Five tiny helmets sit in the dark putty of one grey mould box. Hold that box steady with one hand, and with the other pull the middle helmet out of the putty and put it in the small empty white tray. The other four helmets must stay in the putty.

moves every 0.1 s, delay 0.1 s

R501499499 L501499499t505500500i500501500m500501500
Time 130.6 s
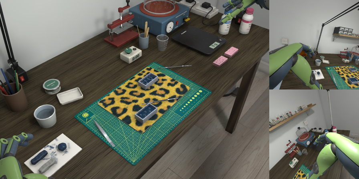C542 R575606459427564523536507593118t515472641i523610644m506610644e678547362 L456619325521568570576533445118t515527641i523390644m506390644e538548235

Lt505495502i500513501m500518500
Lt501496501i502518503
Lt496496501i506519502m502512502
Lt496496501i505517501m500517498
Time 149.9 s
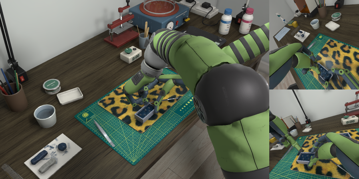C542 R514674418447564445428500569035t516518647i523567643m506571644e646593431 L505661410520597513592477532000t521474647i522455642m505477583e536570320

L496489495500524506500
L496490496500524506500
L497491495500524506500
L497492495500524506500
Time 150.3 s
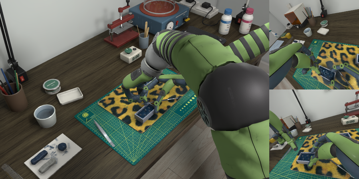C542 R514674418447564445428500569035t516518647i523567643m506571644e646593431 L504658408516598508599484505000t521474647i522455642m505477583e536565314

L497493495500524505500
L496494495500524505500
L496495495500524505500
Ri499492499m500489496 L496496494500524506500
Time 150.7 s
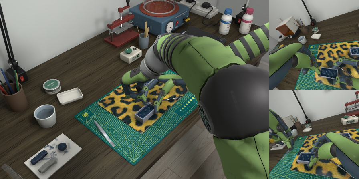C542 R514674418447564445428500569035t516518647i523567643m506571644e646593431 L502656407511599504597490477000t521474647i522455642m505477583e534562309

L497496495500524506500
L497497495500524506500
L497498495500524506500
L497499495500524505500
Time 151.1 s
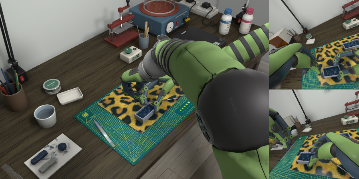C542 R514674418447564445428500569035t516518647i523567644m506571644e646593432 L501655405505600501587496451000t521474647i522455642m505477583e532560303

L498501496503524504500
L498503497505523502500
L500505498507523501500
L500505499508522501500e481501483
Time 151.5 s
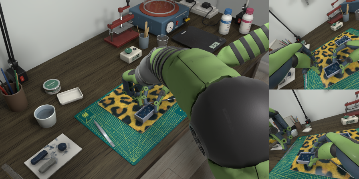C542 R514674418447564445428500569035t516518647i523567644m506571644e646593432 L500655404500600502570502429000t521474647i522455642m505477583e529558298

L500506499509522501500e480503485
L500506499509522500500e478505485
L500507499508523500500
L500507499508523500500
